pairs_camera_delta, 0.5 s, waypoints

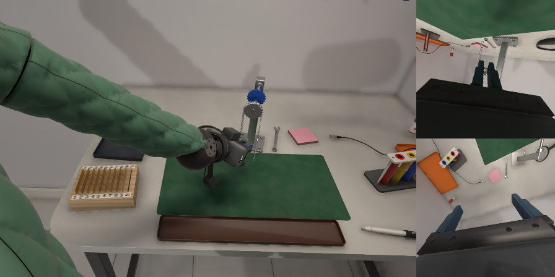R 401 -341 656, -3 77 63, -98 -13 12, 110. L 100 18 748, 61 -2 79, -71 -47 53, 10. Camera 599, 3 -77 -63

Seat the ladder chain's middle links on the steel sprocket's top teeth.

R: position x=+0 y=+0 z=+0 rotation rx=+0.0 ry=+0.1 rz=+0.0 | L: position x=-1 y=+0 z=+0 grip=-2
